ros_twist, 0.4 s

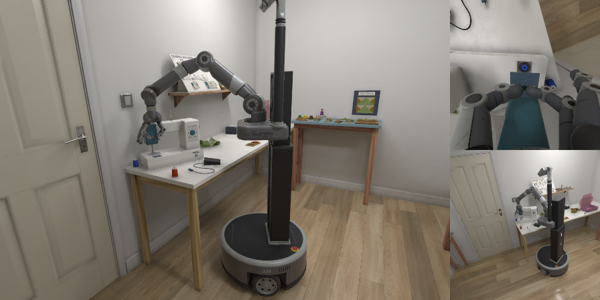R 699 -3 197, 0 0 -100, 81 59 0, 4, tips 0 -16 159, 30 95 176, 0 12 161, -30 96 176. Base. Camera 139 1497 533, 7 -96 -27, -100 -6 -3

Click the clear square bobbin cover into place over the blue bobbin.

twist: {linear: {x: 0.002, y: -0.002, z: -0.036}, angular: {x: 0.00, y: 0.00, z: 0.00}}
gripper: {position: 0.000}
thumb: {thumb_x: 0.000, thumb_y: 0.000, thumb_z: 0.000}
index: {index_x: 0.000, index_y: 0.000, index_z: 0.000}
middle: {middle_x: 0.000, middle_y: 0.000, middle_z: 0.000}
ring: {ring_x: 0.000, ring_y: 0.000, ring_z: 0.000}
cmd_vel: {linear: {x: 0.000, y: 0.000}, angular: {z: 0.000}}
